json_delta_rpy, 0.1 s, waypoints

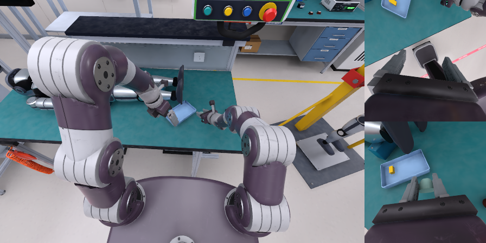R 612 -83 90, 69 42 -58, 52 -85 0, 37. L 403 96 312, 6 -27 -96, -54 -82 19, 94. Camera 14 4 876, 55 3 -83, 6 -100 0

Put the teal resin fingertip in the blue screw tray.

{"right": {"position": {"x": 31.4, "y": 45.4, "z": -7.2}, "rotation": {"roll": 0.0, "pitch": 0.1, "yaw": 9.0}, "grip": 0.29}, "left": {"position": {"x": -0.3, "y": -0.7, "z": 0.1}}}
